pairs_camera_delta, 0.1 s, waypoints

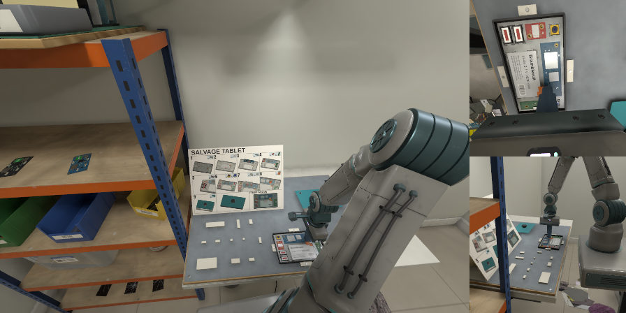R 288 322 719, 1 79 61, -8 -61 79, 0. Base. Camera 731, 0 -80 -61

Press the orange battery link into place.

position x=+0 y=+3 z=+3 grip=+1 | base forward=-1 left=+0 turn_left=+0.0
